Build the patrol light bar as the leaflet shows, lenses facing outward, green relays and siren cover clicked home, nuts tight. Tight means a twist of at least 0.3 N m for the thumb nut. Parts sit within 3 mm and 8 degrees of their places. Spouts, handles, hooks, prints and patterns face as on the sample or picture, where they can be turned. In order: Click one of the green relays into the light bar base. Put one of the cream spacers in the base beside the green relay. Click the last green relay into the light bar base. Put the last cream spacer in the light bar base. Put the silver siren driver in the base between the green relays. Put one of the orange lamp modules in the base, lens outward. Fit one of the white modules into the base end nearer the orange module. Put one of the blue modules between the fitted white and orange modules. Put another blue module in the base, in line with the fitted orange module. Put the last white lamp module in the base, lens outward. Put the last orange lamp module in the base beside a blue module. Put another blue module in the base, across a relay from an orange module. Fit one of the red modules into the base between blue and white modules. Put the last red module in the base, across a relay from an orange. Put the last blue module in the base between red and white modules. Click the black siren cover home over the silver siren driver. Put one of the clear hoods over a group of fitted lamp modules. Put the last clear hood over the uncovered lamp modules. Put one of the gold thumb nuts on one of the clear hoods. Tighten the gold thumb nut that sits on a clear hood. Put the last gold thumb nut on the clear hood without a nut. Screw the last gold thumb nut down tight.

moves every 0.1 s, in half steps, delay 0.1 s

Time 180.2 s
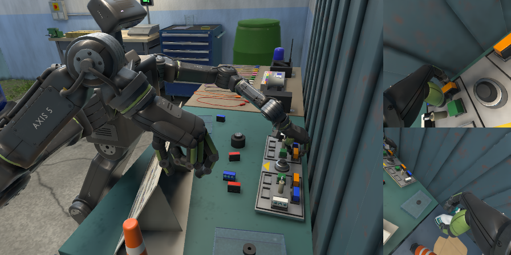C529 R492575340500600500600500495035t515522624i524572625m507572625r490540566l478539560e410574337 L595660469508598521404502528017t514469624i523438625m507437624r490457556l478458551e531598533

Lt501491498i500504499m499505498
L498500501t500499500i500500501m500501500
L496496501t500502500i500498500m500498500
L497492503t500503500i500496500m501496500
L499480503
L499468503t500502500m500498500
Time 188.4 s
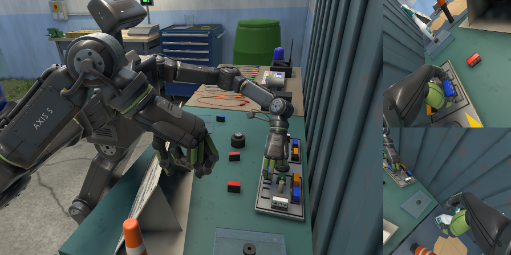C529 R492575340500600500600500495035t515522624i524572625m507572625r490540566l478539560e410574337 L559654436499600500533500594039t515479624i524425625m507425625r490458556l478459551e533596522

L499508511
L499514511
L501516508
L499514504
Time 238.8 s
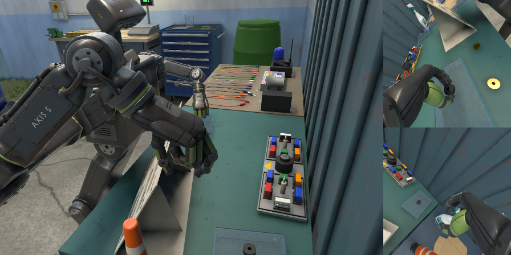C529 R492575340500600500600500495035t515522624i524572625m507572625r490540566l478539560e410573337 L499655540500600501495499600027t515475625i524433626m506432625r490460566l478460559e435592596

Lt502479493i499508497m500510496
Lr500500497l501500497
Lt501486496i499507498r500500497
Lt500487497i499507499m499509498l500500498
Lr500500497l500500498
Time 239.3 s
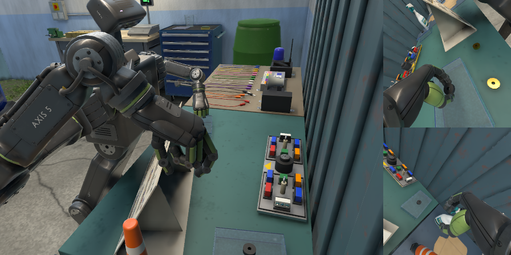C529 R492575340500600500600500495035t515522624i524572625m507572625r490540566l478539560e410573337 L499655540500600501495499600024t516472624i524434625m507432625r490460562l479460556e435592596

Lr500500497l500500498
hold
Lt501485496i499505498m500508497r500499498l500499498
hold
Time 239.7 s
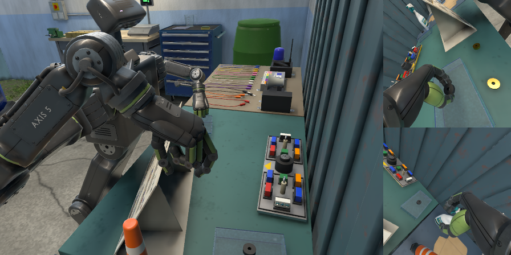C529 R492575340500600500600500495035t515522624i524572625m507572625r490540566l478539560e410573337 L499655540500600501495499600024t515473624i523434625m506433625r491459558l479460553e435592596

L502500499
L514496491r499499498l500499498
L532488481498502501500e543506509
L553478470498504501500t501484496i499506499r499499499e573504512
L571470460500506500500t500485496r500498499e601490513
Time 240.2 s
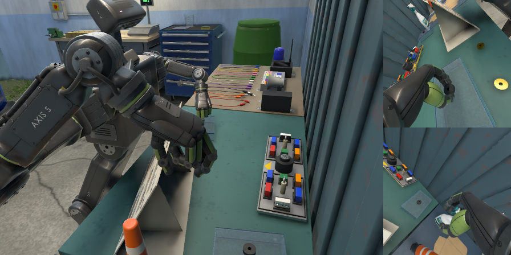C529 R492575340500600500600500495035t515522624i524572625m507572625r490540566l478539560e410573337 L505653536500600500496500600024t515473624i523434625m506433625r490458556l478459551e445592597

L581464450500506500500t501483495i499507499m500509497e618478508
L584464449500506500500t501481494i499508498m500510496e620472499
L584462449499506498500t501479493i499509497m500511495e620466486
L584464449499506498500
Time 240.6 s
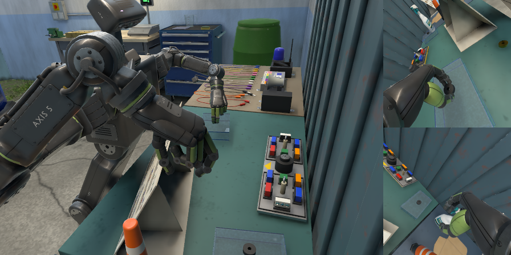C529 R492575340500600500600500495035t515522624i524572625m507572625r490540566l478539560e410573337 L524645525500600500501500600024t515472624i523434625m506433625r490457556l478458551e471586597

L582464450497506499500
L582462450497506499500
L582462450500506500500
L582464450500506500500
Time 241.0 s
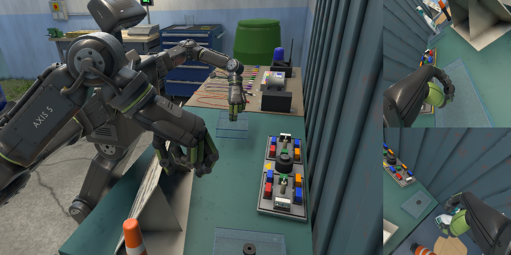C529 R492575340500600500600500495035t515522624i524572625m507572625r490540566l478539560e410573337 L543638513499600500506500600023t515472624i524434625m506433625r490457556l478458551e494577588

L582464450499506498500e585462438
L582462450499506498500e576462435
L582460450499506498500
L581464452499506498500
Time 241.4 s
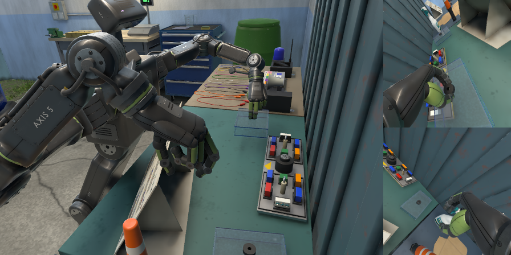C529 R492575340500600500600500495035t515522624i524572625m507572625r490540566l478539560e410574337 L562630502499600500511500599023t515472624i524434625m506433625r490457556l478458551e512570574

L583470452499506498500
L585478451499506498500e564494407
L583500452500506500500e561506398
L578522455499506498500e554522396
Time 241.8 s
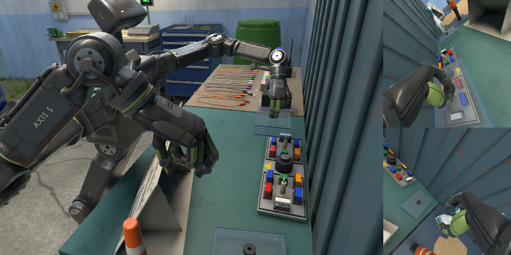C529 R492575340500600500600500495035t515522624i524572625m507572625r490540566l478539560e410573337 L581627491499600500516500599023t515472624i524434625m506433625r490457556l478458551e526569554

L556546467499504498500e535546421
L532560483
L514554498
L503534503
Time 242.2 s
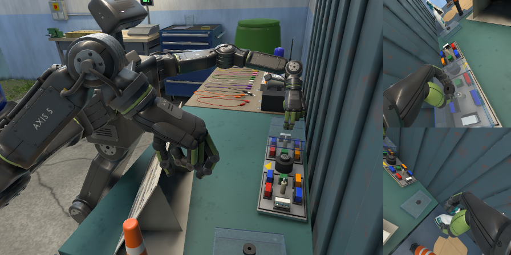C529 R492575340500600500600500495035t515522624i524572625m507572625r490540566l478539560e410574337 L590638485499600500518501598023t515472624i524434625m506433625r490457556l478458551e531578541

L499516504
hold
hold
hold
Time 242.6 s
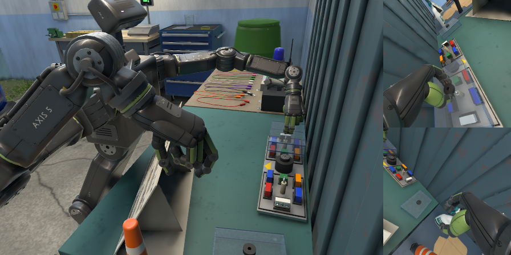C529 R492575340500600500600500495035t515522624i524572625m507572625r490540566l478539560e410574337 L590641485500600500518500598023t515472624i524434625m506433625r490457556l478458551e532580541

L497498503
L497502505502500499500
L496506506
L495506504503498501500
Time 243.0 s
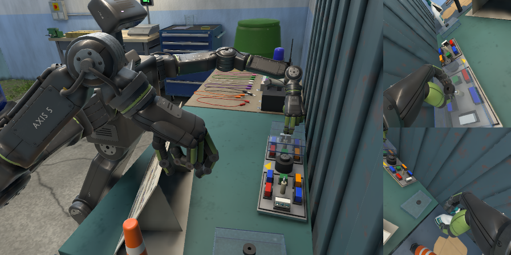C529 R492575340500600500600500495035t515522624i524572625m507572625r490540566l478539560e410574337 L590642486500600501518499598023t515472624i524434625m506433625r490457556l478458551e531580541

L496506506
L497508503502498499500
L497508503
L499506503
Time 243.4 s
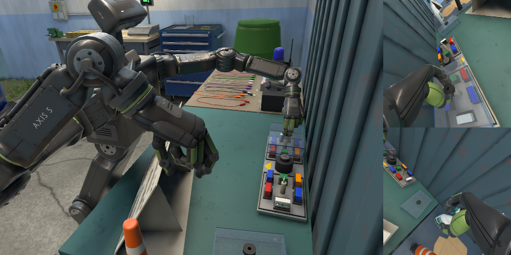C529 R492575340500600500600500495035t515522624i524572625m507572625r490540566l478539560e410574337 L589644486500600502516498599023t515472624i524434625m506433625r490457556l478458551e531581542

L499506503
L496508501
L496508501
L499508503
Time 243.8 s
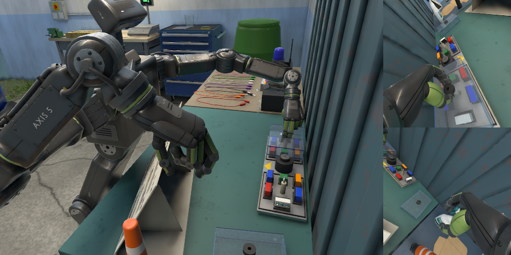C529 R492575340500600500600500495035t515522624i524572625m507572625r490540566l478539560e410574337 L589647486500600502516498599023t515472624i524434625m506433625r490457556l478458551e531582541

L499506503
L498506501
L499506503
L497506503
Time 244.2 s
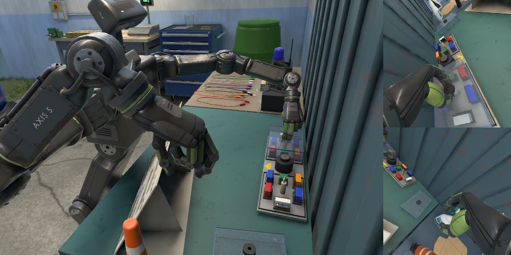C529 R492575340500600500600500495035t515522624i524572625m507572625r490540566l478539560e410574337 L589649486500600502517498599023t515472624i524434625m506433625r490457556l478458551e532583541

L497508503
L498508501
L498504501
L499500503
